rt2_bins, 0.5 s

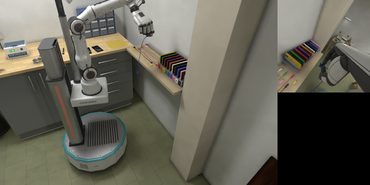R 536 34 1212, 15 5 -99, 45 -89 2, 1, tips 24 50 155, 26 81 157, 9 64 89, -15 61 79, -31 60 73. Base. Camera 232 -1282 1728, 14 78 -61, 98 -18 -1

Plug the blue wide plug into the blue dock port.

0 161 61 29 130 127 96 255 128 128 128 128 128 128 128 128 128 128 128 128 128 128 128 128 128 128
